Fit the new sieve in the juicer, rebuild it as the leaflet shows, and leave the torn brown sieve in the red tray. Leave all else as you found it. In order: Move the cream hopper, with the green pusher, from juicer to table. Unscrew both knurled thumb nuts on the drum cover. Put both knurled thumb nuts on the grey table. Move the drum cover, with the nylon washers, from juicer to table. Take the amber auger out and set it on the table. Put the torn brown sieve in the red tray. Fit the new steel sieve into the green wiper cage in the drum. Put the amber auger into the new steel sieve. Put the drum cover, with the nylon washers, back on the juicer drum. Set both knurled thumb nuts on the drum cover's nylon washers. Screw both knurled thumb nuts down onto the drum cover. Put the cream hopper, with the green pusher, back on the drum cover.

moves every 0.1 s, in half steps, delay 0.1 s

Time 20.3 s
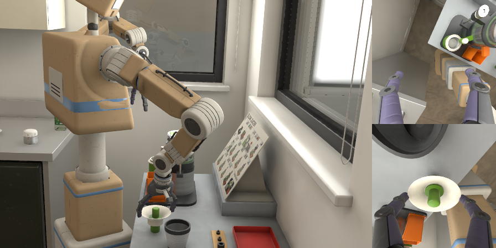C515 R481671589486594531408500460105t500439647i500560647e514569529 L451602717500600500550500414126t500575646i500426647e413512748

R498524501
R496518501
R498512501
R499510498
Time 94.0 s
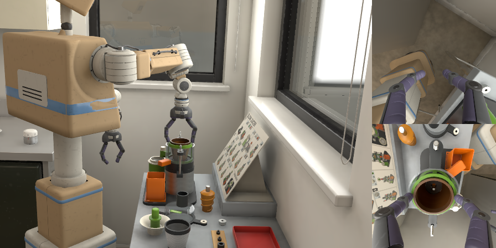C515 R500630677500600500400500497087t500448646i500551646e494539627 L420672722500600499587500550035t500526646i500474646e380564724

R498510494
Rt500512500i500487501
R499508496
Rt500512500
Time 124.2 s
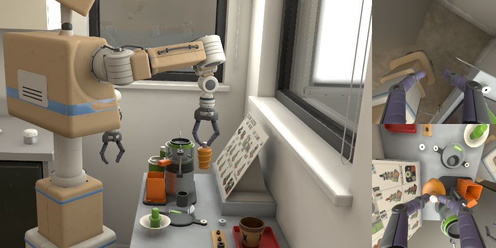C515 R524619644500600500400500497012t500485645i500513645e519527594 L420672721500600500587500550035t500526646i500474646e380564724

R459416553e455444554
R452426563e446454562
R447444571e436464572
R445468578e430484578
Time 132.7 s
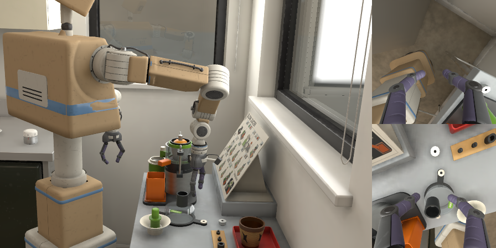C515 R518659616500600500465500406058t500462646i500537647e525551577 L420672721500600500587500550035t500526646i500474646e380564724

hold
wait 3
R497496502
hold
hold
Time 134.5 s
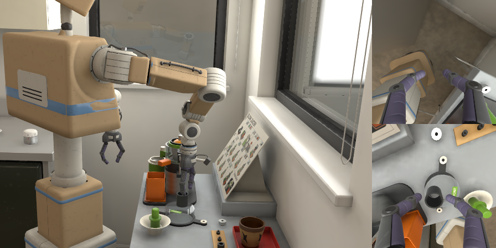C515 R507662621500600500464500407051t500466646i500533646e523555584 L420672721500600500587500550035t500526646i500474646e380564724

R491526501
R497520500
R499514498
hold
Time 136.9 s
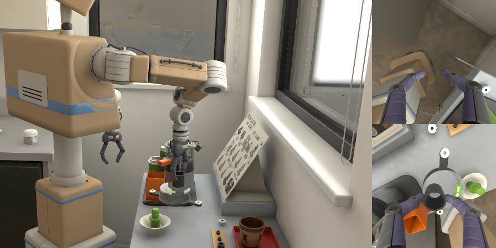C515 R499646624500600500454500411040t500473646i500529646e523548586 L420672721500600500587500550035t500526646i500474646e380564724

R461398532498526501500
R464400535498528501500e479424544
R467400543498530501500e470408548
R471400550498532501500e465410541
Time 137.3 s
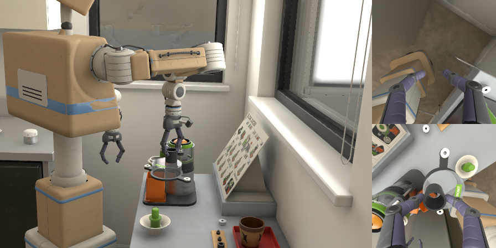C515 R492625632500600501437501422040t500473646i500529646e521534593 L420672721500600500587500550035t500526646i500474646e381564724

R476406556498534501500e464422535
R484412560500536500500e456428535
R495422567500536500500e458444534
R506432571500538500500e459460536
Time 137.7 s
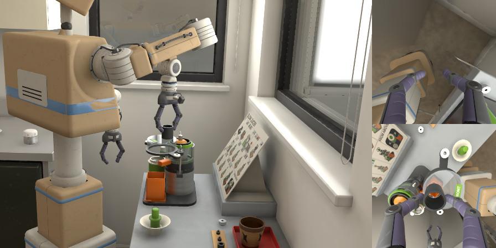C515 R488605645501600500419501441040t500473646i500529646e513516600 L420672721500600500587500550035t500526646i500474646e381564724

R518448571501536502500e456468538
R528460571501536502500e455478541
R538472571500538500500
R546484573502538499500
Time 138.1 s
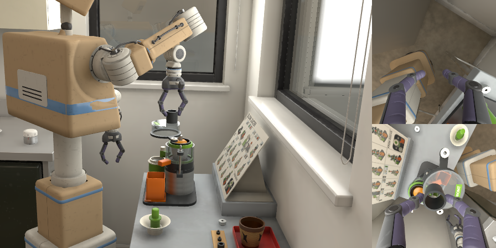C515 R494595663499600499405499470040t500473646i500529646e501508611 L420672721500600500587500550035t500526646i500474646e380564724

R552500566502536499500
R554512560502534499500
R545518544502526499500
R532522529500518497500
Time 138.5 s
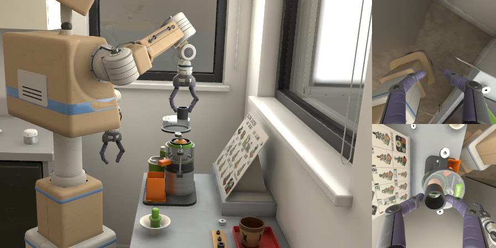C515 R504597676499600500400499493040t500473646i500529646e493515623 L420672722500600500587500550035t500526646i500474646e380564724

R518528512500510497500
R506530501
R501524494
R500518493
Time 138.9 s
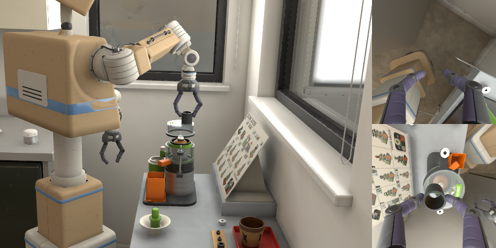C515 R506602679500600499400500498040t500473646i500529646e490520626 L420672722500600500587500550035t500526646i500474646e380564724

hold
hold
hold
hold
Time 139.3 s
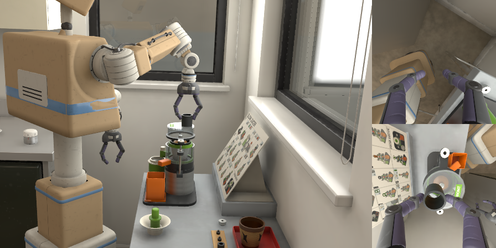C515 R507604679500600500400500498040t500473646i500529646e491522626 L420672722500600500587500550035t500526646i500474646e380564724

hold
R499498491
R499498488
hold
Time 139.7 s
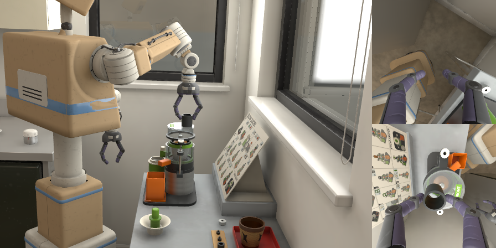C515 R507604678500600500400500498040t500473646i500529646e492521626 L420672722500600499587500550035t500526646i500474646e380564724

hold
hold
hold
hold
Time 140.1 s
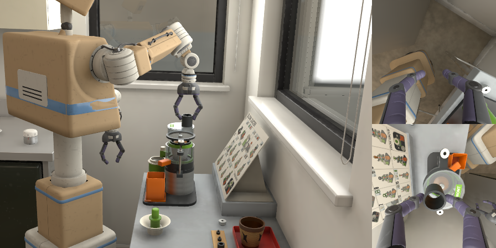C515 R507604678500600500400500498040t500473646i500529646e492521625 L420672722500600499587500550035t500526646i500474646e380564724

hold
R498498494501500502500
R498500494500500503500
R500502493498502504500
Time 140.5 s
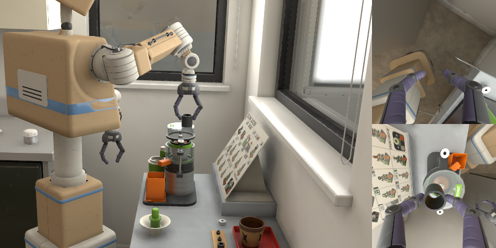C515 R507605678499600500400499498040t500473646i500529646e492522625 L420672721500600500587500550035t500526646i500474646e380564724

R498502494
R498504494
R498504494
R498502494
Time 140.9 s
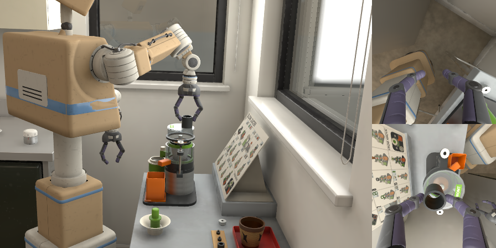C515 R507606678498600499400498499040t500473646i500529646e492523626 L420672722500600499587500550035t500526646i500474646e380564724

R498502494
R497502495
R497502495
R498502494
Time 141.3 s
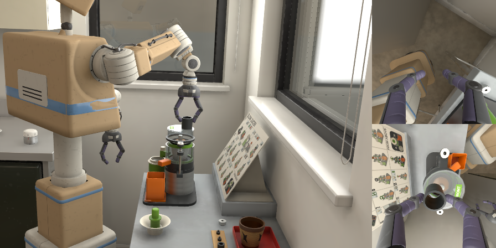C515 R507607678498600499400498499040t500473646i500529646e492524626 L420672722500600500587500550035t500526646i500474646e380564724

Ri500477493
hold
hold
hold
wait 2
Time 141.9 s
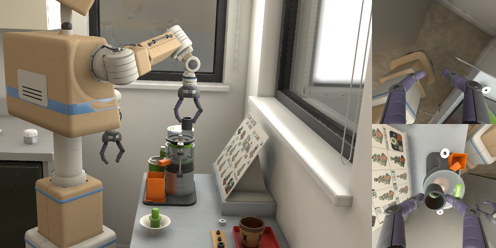C515 R507608678498600499400498499040t500473646i500529646e492524626 L420672722500600500587500550035t500526646i500474646e380564724

R495496493500500497500
R494496495500500493500
R491496494500500490500
R488496494501500487500
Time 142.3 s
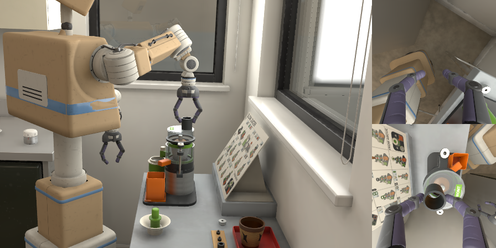C515 R506608678502600499400502498040t500473646i500529646e492523626 L420672722500600500587500550035t500526646i500474646e380564724

R491496494500500490500
R495498493
R498502494
R499504496
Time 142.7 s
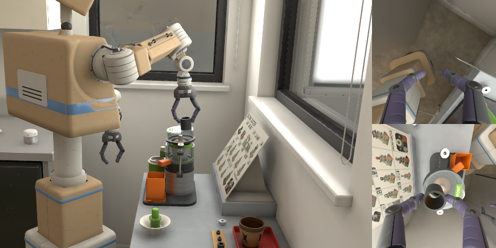C515 R505608678507600499400507498040t500473646i500529646e492522626 L420672722500600499587500550035t500526646i500474646e380564724

R501504494501500502500
R504504495502500506500
R505504494500500510500
R505506494499500513500
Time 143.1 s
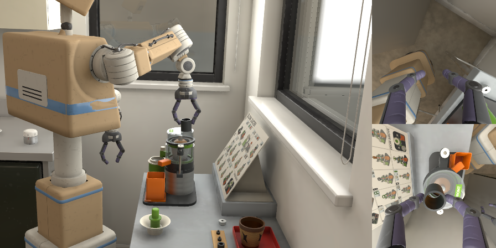C515 R506610678503600499400503498040t500473646i500529646e492524626 L420672721500600500587500550035t500526646i500474646e380564724

R504508495500500510500
R502506496502500506500
R499506496
R498504494500500500500
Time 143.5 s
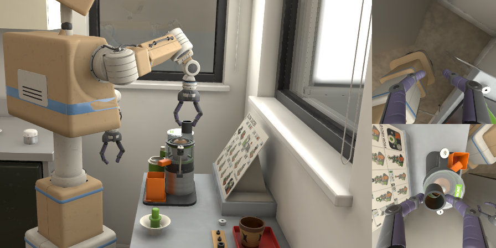C515 R507612678498600499400498498039t500473646i500529646e493526626 L420672722500600499587500550035t500526646i500474646e380564724

R498504494
R498502494
R498500494
R498500494
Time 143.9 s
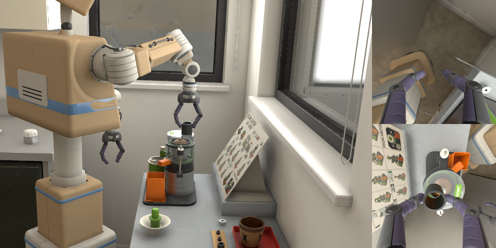C515 R507613678498600499400498498039t500473646i500529646e492527627 L420672722500600500587500550035t500526646i500474646e380564724

hold
R498500494
hold
hold
R499496496
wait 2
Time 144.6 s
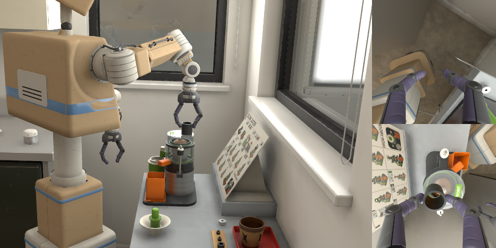C515 R507613678498600499400498498040t500473646i500529646e492528627 L420672722500600499587500550035t500526646i500474646e380564724

hold
Rt500513496i500479493
R498500494t500506499i500489498
R497500492t500499500i500500501
R497500492t500498500i500502500
Rt500496500i500504500
R498500494t500494500i500506499
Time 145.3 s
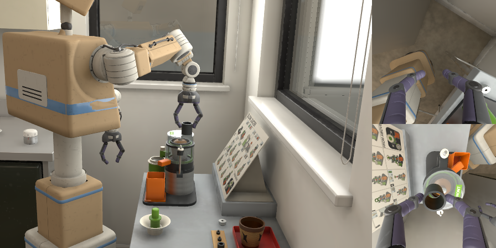C515 R507613678498600499400498498043t500471646i500530647e493527626 L420672722500600500587500550035t500526646i500474646e380564724

Rt500494500
Rt500497500i500502500
hold
hold
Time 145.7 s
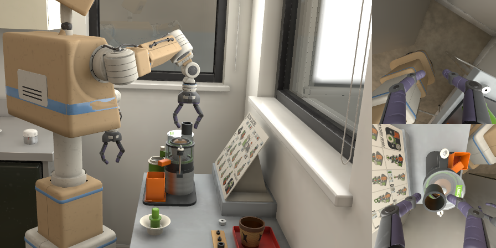C515 R507614678498600499400498498054t500465646i500535647e493528626 L420672722500600500587500550035t500526646i500474646e380564724

hold
R498484494
R498466494
R498456490500498500500
R499458481500496500500
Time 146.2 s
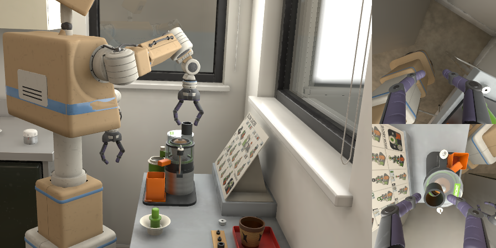C515 R507609678498600499400498498054t500465646i500535647e493526626 L420672722500600499587500550035t500526646i500474646e380564724

R502470457500492500500
R507484427500484500500t500501500i500499500
R509504405500480500500t500505500i500495500
R508522399500478500500
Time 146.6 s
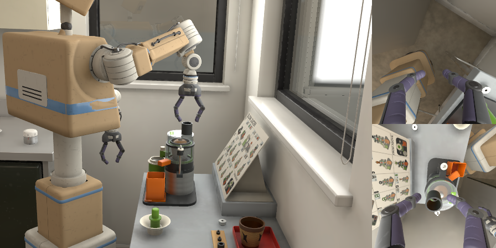C515 R508604668499600499401499489053t500465646i500535647e501519617 L420672722500600499587500550035t500526646i500474646e380564724

R507540405498478501500t500505500i500495500
R505556413498478501500t500505500i500495500
R504570426498480501500t500502499i500496499
R504578436500482500500t500507498i500489497e525536470
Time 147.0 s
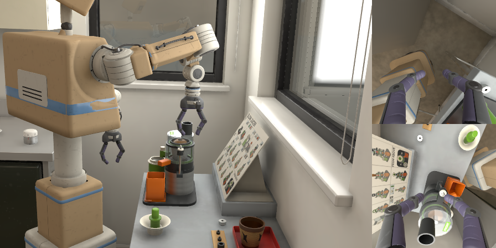C515 R510615648499600499404499473040t500472646i500529647e514520601 L420672721500600500587500550035t500526646i500474646e380564724

R502588447500484500500t500503499i500496499
R501594460500486500500t500507499i500490498
R502596472500488500500t500497502i500504502
R501596480502490499500e504578502
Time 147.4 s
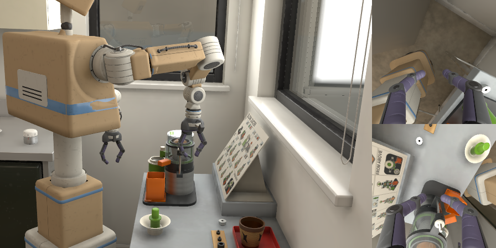C515 R511635638499600499407499462026t500478644i500520645e519530596 L420672721500600500587500550035t500526646i500474646e380564724

R498580490502494499500t500496501e501572504
R498562494e496556505
R498534497e496536505
R496512498
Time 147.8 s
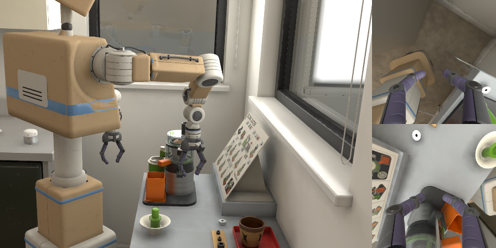C515 R512651636499600499409499459036t500473646i500526647e520544596 L420672721500600500587500550035t500526646i500474646e380564724

hold
hold
R499496498
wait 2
R498496501
R500496503
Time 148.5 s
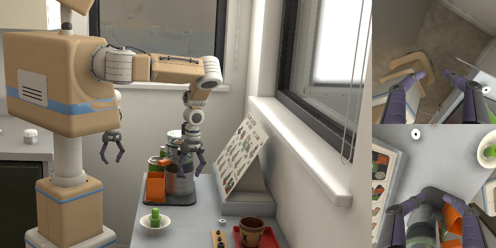C515 R512652636499600499409499459036t500473646i500526647e520546596 L420672721500600500587500550035t500526646i500474646e380564724

R498496501
hold
hold
hold
B504499493
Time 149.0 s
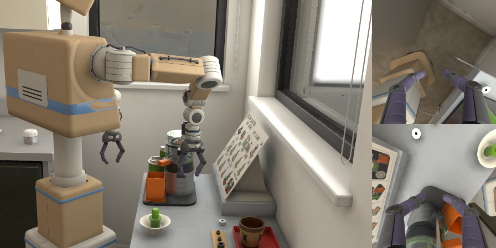C515 R512652637499600499409499459036t500473646i500526647e519546597 L420672721500600500587500550035t500526646i500474646e380564724

B512498479
B521497464
B528496453
B532494445
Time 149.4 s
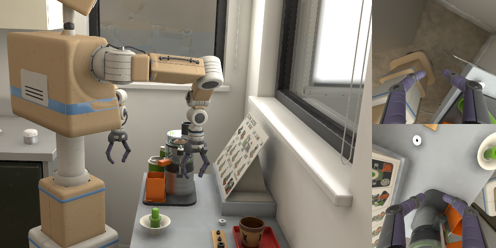C515 R516652633500600499407499464036t500473646i500526647e522546593 L430672723500600500589500545035t500526646i500474646e391564727

B534494442
B532495445
B527496454
B520496466
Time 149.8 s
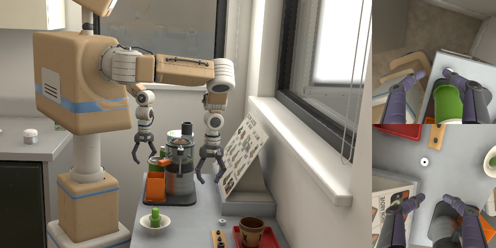C515 R531652622499600499402499481036t500473646i500526647e529546580 L461672724500600499596500529035t500526646i500474646e422564736

B511498480
hold
hold
hold
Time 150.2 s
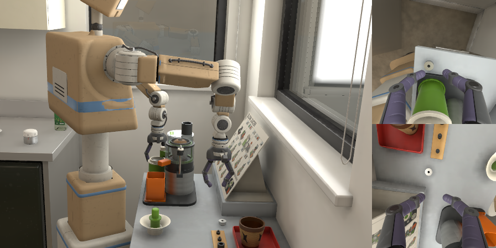C515 R536652616499600500401499487036t500473646i500526647e531546574 L473672723500600500597500523035t500526646i500474646e435564737

hold
hold
hold
hold
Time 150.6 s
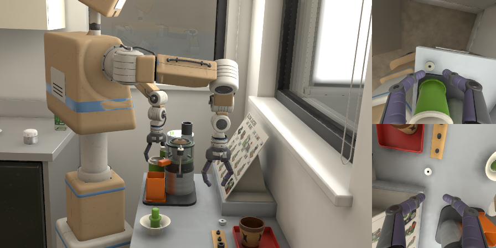C515 R536652616499600499401499487036t500473646i500526647e531546575 L472672723500600500597500523035t500526646i500474646e435564737

hold
hold
hold
R501506494500492500500 L492500496t500501500i500499500
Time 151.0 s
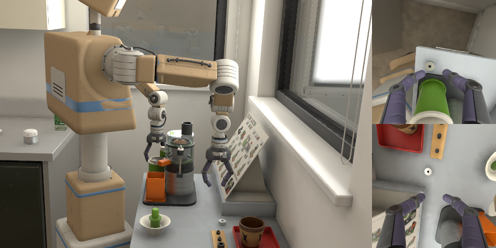C515 R535652616499600499401499487036t500473646i500526647e531546575 L472672723500600500597500523035t500526646i500474646e435564737

R505518489500480500500e498520501 L487504492
R513540481502470499500e497538492 L485506493
R520560473502466499500e493552490 L487508495
R521576468502466499500e489560495 L489514495
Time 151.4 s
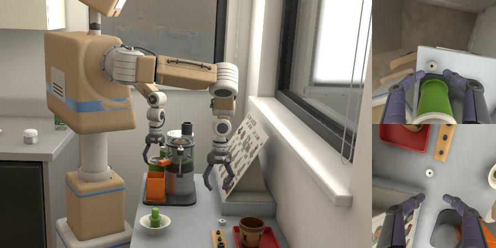C515 R537657614499600499403499474036t500473646i500526647e531550574 L470673722500600500597500523037t500527646i500473646e434564737

R521576471502468499500e486560500 L492516496
R516566477500474497500e483556504 L495514496
R510550483500482497500 L496510498
R503532490 L497508500
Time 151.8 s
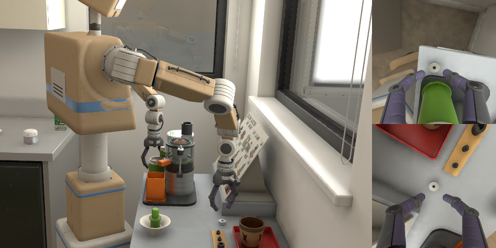C515 R542673608499600500412499453036t500473646i500526647e528563573 L469677722500600500597500523037t500527646i500473646e434567737

R499518496 L497506500
L497502500
hold
R497498500
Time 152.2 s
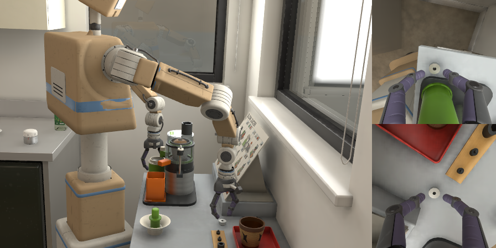C515 R543679607500600500414500449036t500473646i500526647e527566574 L469679722500600500597500523037t500527646i500473646e434568736

hold
R497496500500498500500
R497496500
hold
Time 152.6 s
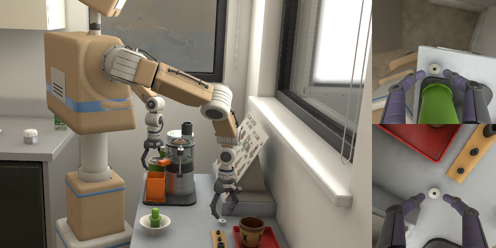C515 R543679607500600500414500449036t500473646i500526647e527566574 L469679722500600500597500523037t500527646i500473646e434568736

hold
R497506500 L499506498t500498500i500504500
R497516500 L499516498t500494499i500509498
R497520500 L499522498t500500501i500500501
